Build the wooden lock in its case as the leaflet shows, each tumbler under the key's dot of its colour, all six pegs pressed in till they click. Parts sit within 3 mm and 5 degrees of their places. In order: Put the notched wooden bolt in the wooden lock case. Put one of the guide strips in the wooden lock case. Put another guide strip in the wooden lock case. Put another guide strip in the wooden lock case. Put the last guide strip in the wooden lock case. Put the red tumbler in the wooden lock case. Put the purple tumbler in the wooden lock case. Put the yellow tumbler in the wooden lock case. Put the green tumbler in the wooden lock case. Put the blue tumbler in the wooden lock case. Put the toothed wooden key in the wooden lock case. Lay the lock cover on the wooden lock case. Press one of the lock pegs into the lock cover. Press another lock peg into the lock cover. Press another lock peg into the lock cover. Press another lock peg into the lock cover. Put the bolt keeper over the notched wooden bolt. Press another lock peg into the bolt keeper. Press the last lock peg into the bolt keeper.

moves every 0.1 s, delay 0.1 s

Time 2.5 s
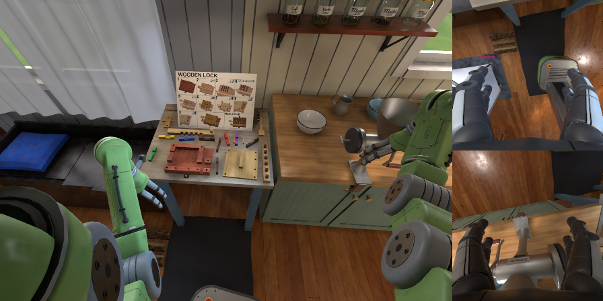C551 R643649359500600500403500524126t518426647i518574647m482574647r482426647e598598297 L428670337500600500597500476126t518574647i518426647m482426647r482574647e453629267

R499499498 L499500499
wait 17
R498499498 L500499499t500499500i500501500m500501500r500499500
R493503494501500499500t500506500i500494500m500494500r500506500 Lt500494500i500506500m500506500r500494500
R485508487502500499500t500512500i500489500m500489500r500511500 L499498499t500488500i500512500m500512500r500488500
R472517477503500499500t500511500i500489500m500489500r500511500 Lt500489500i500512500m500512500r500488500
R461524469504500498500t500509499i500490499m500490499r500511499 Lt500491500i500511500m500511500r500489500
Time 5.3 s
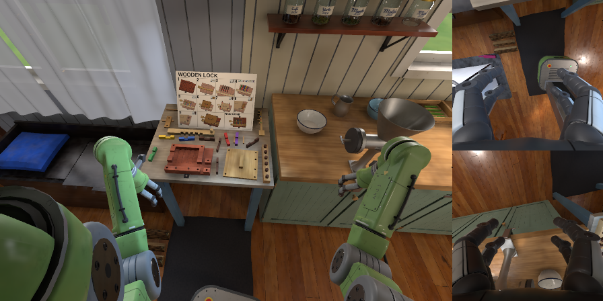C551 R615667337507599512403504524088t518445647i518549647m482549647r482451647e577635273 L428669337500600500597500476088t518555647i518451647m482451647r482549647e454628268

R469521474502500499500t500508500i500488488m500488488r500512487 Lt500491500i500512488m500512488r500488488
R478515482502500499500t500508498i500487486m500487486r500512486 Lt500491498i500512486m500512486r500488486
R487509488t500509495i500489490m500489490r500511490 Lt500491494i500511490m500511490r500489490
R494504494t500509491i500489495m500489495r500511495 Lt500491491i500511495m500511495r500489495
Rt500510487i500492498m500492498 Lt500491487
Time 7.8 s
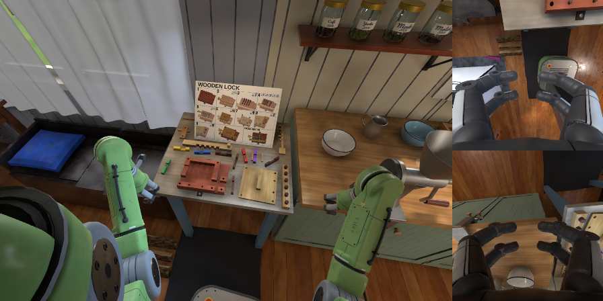C551 R603676327508598515403504525030t518477630i518523631m482523631r482477630e565645252 L428669338500600500597500476030t518523631i518477630m482477630r482523630e454628266

B555526530
R499499499 B555526529
B554525528
B552524527
B548522526
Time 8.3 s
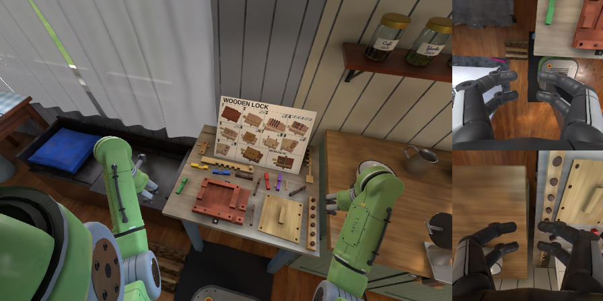C551 R603676326508599515403505524030t518477630i518523631m482523631r482477630e564645254 L428669337500600500597500476030t518523631i518477630m482477630r482523630e454628267

B543519523
B537517520
B531514516
B524511512
B516507508
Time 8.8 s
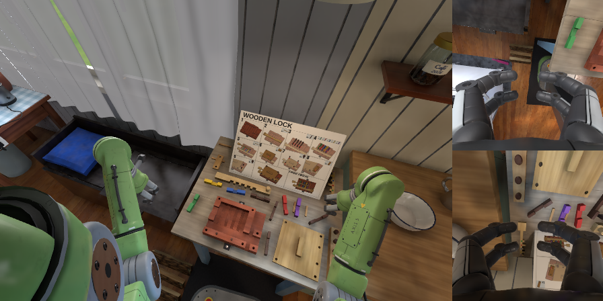C552 R603676326509599515403505525030t518477630i518523631m482523631r482477630e565645252 L428669336500600500597500476030t518523631i518477630m482477630r482523630e454628265

B508503504
hold
hold
hold
hold
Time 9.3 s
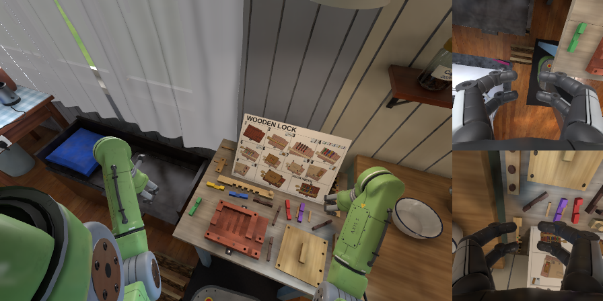C551 R603676327508598515403504525030t518477630i518523631m482523631r482477630e564645255 L428669337500600500597500476030t518523631i518477630m482477630r482523630e454628268

hold
hold
hold
hold
hold
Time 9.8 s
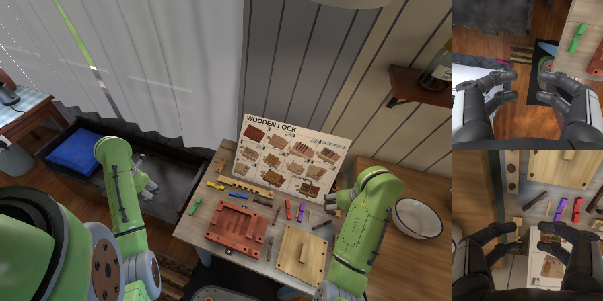C551 R603676327508599515403505525030t518477630i518523631m482523631r482477630e564645254 L428669337500600500597500476030t518523631i518477630m482477630r482523630e454628267

L508502501500504500500t500503500i500496500m500496500r500504500
L517505506500510500500e502500501
L531510512500519500500e504502502
L544515517500526500500
L551518519500530500500
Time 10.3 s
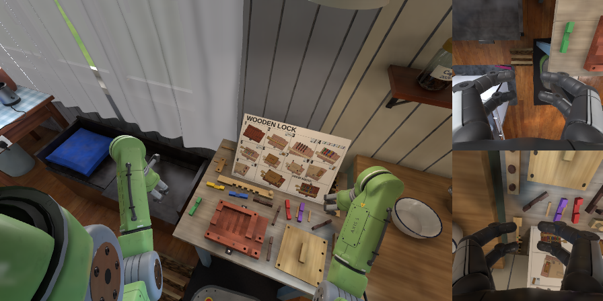C551 R603676327508598515403504525030t518477630i518523631m482523631r482477630e564645255 L438673341499600500590500456036t518526631i518474631m482474631r482526631e455629269

L554518520501532499500
L556519520501533499500
L556518520501533499500
L556518521501533499500
L556519521501534499500
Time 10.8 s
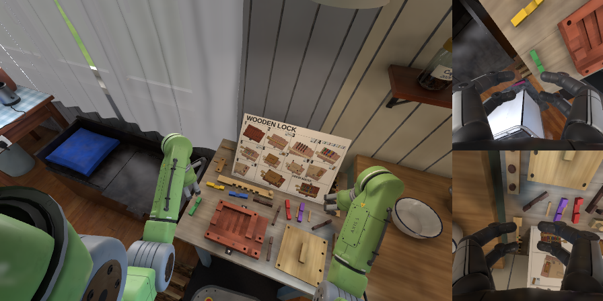C551 R603676327508598515403505525030t518477630i518523631m482523631r482477630e564645255 L468683353499600500549500413037t518526631i518473631m482473631r482527631e459633276

L555519521500534499500
L555518521500533499500
L555517521501532498500
L552517519501531498500
L543517516501526499500
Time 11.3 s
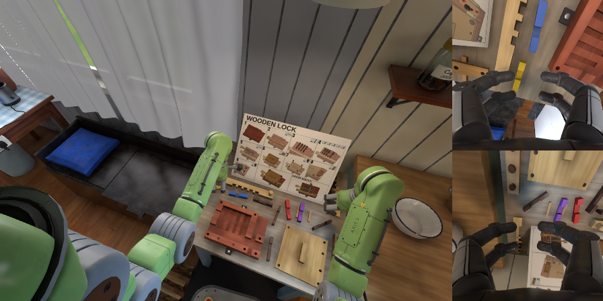C551 R602676327508598515403505525030t518477630i518523631m482523631r482477630e564645254 L498694364499600499489499401037t518526631i518473631m482473631r482527631e469632291

L533516512502520499500
R499499499 L518514507502512499500
L506511503501505499500
L500506500
hold
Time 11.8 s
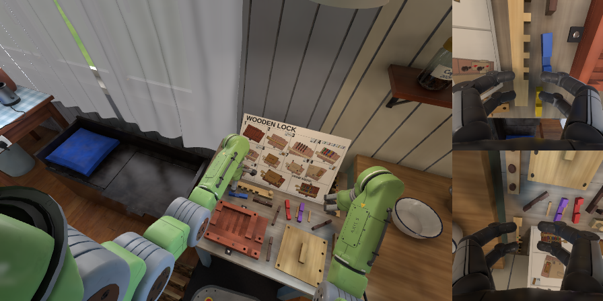C551 R602676327508598515403504525030t518477630i518523631m482523631r482477630e564645254 L510702369499600500464499407037t518526631i518473631m482473631r482527631e477629300

hold
hold
hold
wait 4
L501503502
L503507505
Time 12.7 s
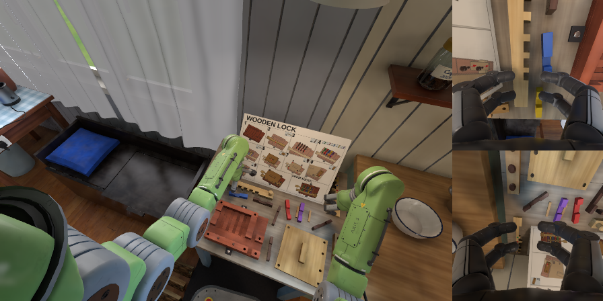C551 R602676327508598515403504525030t518477630i518523631m482523631r482477630e564645255 L510702369500600500464500407037t518526631i518473631m482473631r482527631e477630299

L503511507
L503513506500501500500
L501511503
L500508500t500495500i500503500m500503500r500497500
L499504499t500493500i500505500m500505500r500495500
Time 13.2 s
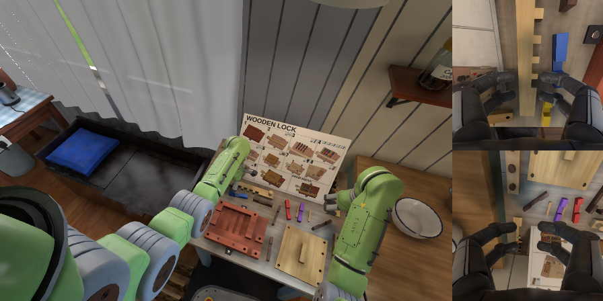C551 R602676327508598515403504525030t518477630i518523631m482523631r482477630e564645254 L512708372500600500463500407037t518526631i518473631m482474631r482527631e479627304

Li500505500r500495500
Lt500497500i500505500m500505500r500495500
Lt500503500i500502500m500501500r500495500
Li500499500r500495500
Lt500499499i500504498m500504498r500496498
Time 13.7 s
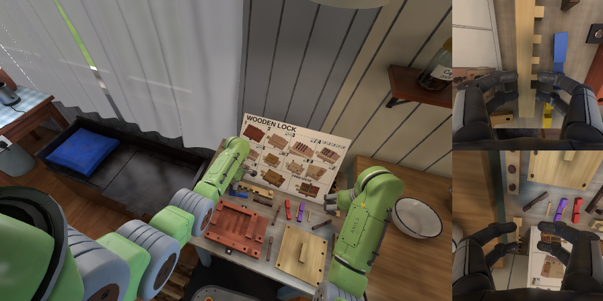C551 R602676327508598515403504525030t518477630i518523631m482523631r482477630e564645255 L512708373500600500463500407027t518522631i518478631m482478631r482521631e480627305

Lt500497499i500506498m500506498r500495498
Lr500495498
L499501498
hold
hold
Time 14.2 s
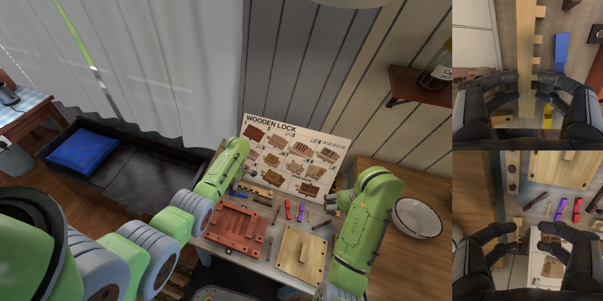C551 R602676327508598515403504525030t518477630i518523631m482523631r482477630e564645255 L512709373500600500464500407026t518522630i518479630m482479630r482521630e480627305

L499500498
L499493498
L499483497500501500500
L500470495500505500500t500498499r500494497
L500463491500512500500i500505498m500505498r500493497e497503491
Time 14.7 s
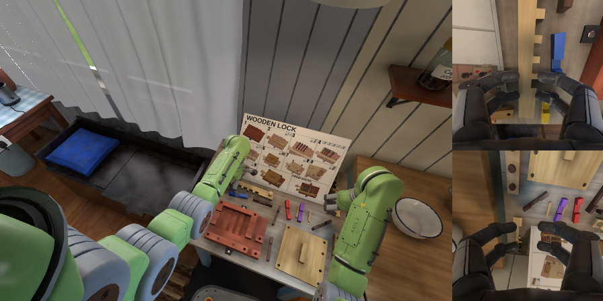C551 R602676327508598515403504525030t518477630i518523631m482523631r482477630e564645254 L512704372500600500462500407025t518522630i518480630m482480630r482521631e479628303

L501474483499523500500t500498499i500505498m500507497e497506487
L502491475498533501500t500498499i500504498r500492496e497509485
L502499473498538501500t500498499m500509496r500491496
L501500473499538501500t500498499i500503498
L501500473499538502500m500511495r500489495
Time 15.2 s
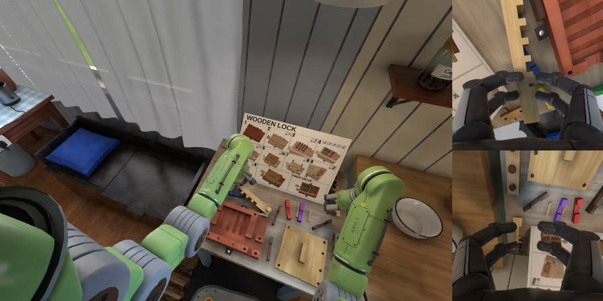C551 R602676327508598515403504525030t518477630i518523631m482523631r482477630e564645255 L513695361499600499421499439015t518518628i518487627m482478631r482522631e477632295

L501500472499538502500t500498499i500503499m500513494r500486493
L502500472499538502500m500515493r500483490
L501501471499539502500t500498499i500503499m500517494r500479488
L500502470499540503500t500498499m500514499r500475484
L500502471500539503500i500503499m500509505r500472483
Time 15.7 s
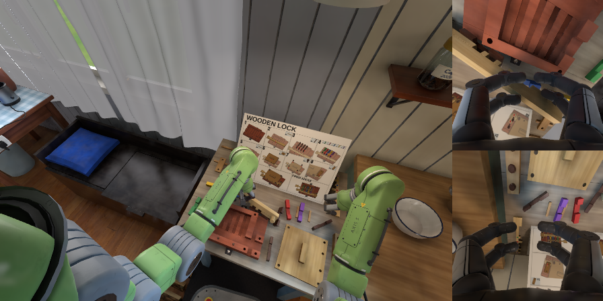C551 R602676327508598515403504525030t518477630i518523631m482523631r482477630e564645255 L514695347497600501400497505009t518515627i518491626m482487621r482523634e474637283

L501500473500539503500t500494499i500507498m500508501r500487494
L501500482500526502500t500493499i500508498m500508499r500493500
L500500493500510501500t500501504i500498505m500498505r500505508
Lt500499505i500498507m500500505r500502507
Lt500498504i500499505m500501504r500500505
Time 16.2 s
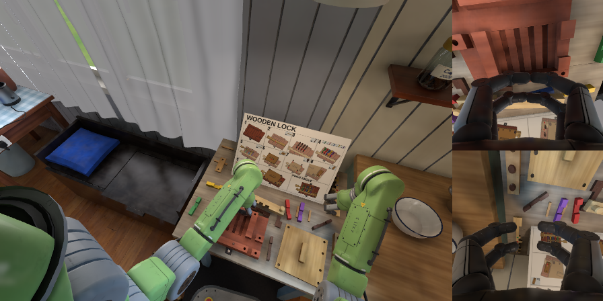C551 R602676327508598515403504525030t518477630i518523631m482523631r482477630e564645255 L515695338495600503413494548001t518511628i518495627m482492628r482507627e471640275

Lt500495501i500502502m500503501r500497502
L500499500500498500500t500506500i500490500m500492500r500509500
L502499500501493499500t500513500i500484500m500486500r500515500
L506499503501485499500t500518501i500479500m500481500r500520500
L509500506500476499500t500513501r500514500
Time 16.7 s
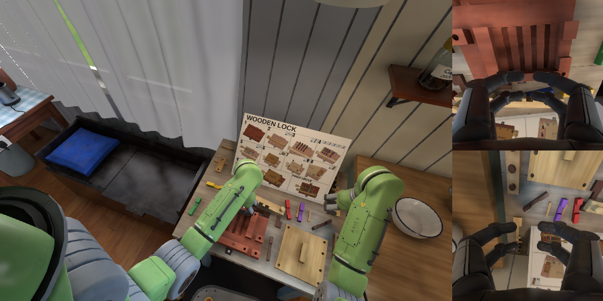C551 R602676327508598515403504525030t518477630i518523631m482523631r482477630e564645255 L515695339495600503409494541018t518518631i518484631m482484631r482516631e471639276

L512500508501469498500
L514500508501465498500i500497500
L515499508501464498500
L514499508502464498500t500500499
L514499509502463499500
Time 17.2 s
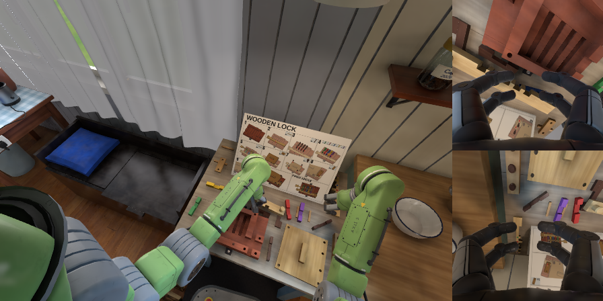C551 R602676327508598515403504525030t518477630i518523631m482523631r482477630e564645255 L523695343496600502402496482039t518528632i518473631m482473631r482527631e476636281

L514499509502463499500
L514499509502464499500
L513500508502465499500
L512500507502468499500
L510500505502474500500
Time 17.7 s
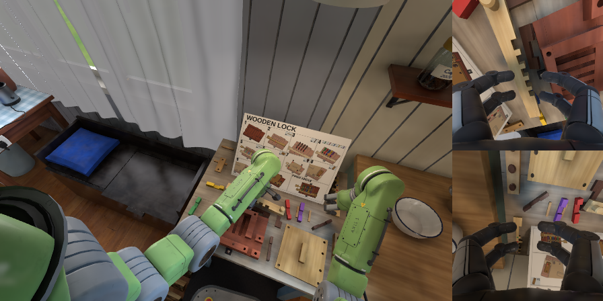C551 R602676327508598515403504525030t518477630i518523631m482523631r482477630e564645255 L531695348496600502435499424039t518528631i518473631m482473631r482527631e483631288

L507502504502482500500
L503506502501490499500
L500506500500496499500
hold
L499500500501500500500
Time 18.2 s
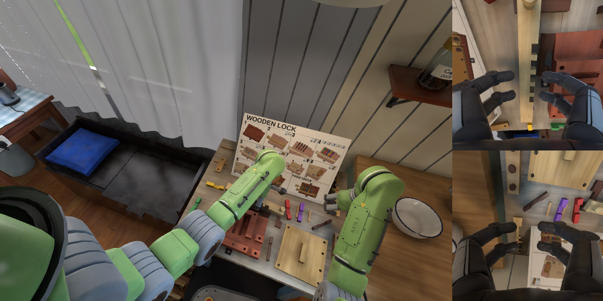C551 R602676327508598515403504525030t518477630i518523631m482523631r482477630e564645255 L534698350495600502456500410039t518528631i518473631m482473631r482527631e486629290

hold
L499499499500500500500
hold
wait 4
L499507499
L499514499
